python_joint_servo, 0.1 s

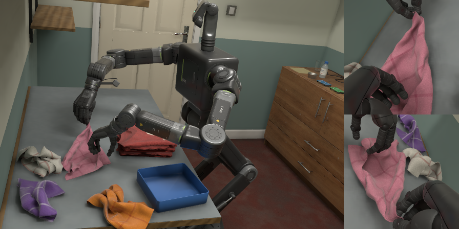R joints 79 27 -79 88 70 -57 12, 546 -14 81, 0 0 -100, 65 76 0, 0, tips 17 47 123, 23 59 124, 4 49 127, -13 49 122, -27 50 110. L joints 57 48 -55 96 73 -61 -9, 528 190 47, 1 -1 -100, -68 74 -2, 34, tips 14 -22 124, 22 -71 126, 3 -71 126, -13 -71 121, -28 -72 109. Torso joints 273. Base. Camera 903 1395 784, -44 -81 -40, -90 42 13
right.servo_j([1.383, 0.474, -1.384, 1.543, 1.225, -1.000, 0.214])
right.gripper.move(0.000)
right.move_thumb(0.017, 0.047, 0.123)
right.move_index(0.023, 0.059, 0.124)
right.move_middle(0.004, 0.049, 0.127)
right.move_ring(-0.013, 0.049, 0.122)
right.move_little(-0.027, 0.050, 0.110)
left.servo_j([0.999, 0.835, -0.960, 1.678, 1.276, -1.064, -0.163])
left.gripper.move(0.034)
left.move_thumb(0.014, -0.022, 0.124)
left.move_index(0.022, -0.071, 0.126)
left.move_middle(0.003, -0.071, 0.126)
left.move_ring(-0.013, -0.071, 0.121)
left.move_little(-0.028, -0.072, 0.109)
torso.move(0.273)
base.move(0.000, 0.000, 0.000)

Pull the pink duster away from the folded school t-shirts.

right.servo_j([1.383, 0.474, -1.384, 1.542, 1.226, -1.000, 0.212])
right.move_thumb(0.020, 0.082, 0.102)
right.move_index(0.020, 0.043, 0.118)
right.move_middle(0.005, 0.036, 0.119)
left.servo_j([1.004, 0.822, -0.950, 1.624, 1.396, -1.082, -0.368])
left.gripper.move(0.033)
left.move_thumb(0.015, -0.023, 0.124)
left.move_index(0.021, -0.070, 0.125)
left.move_middle(0.004, -0.071, 0.125)
left.move_ring(-0.013, -0.070, 0.121)
left.move_little(-0.027, -0.072, 0.109)
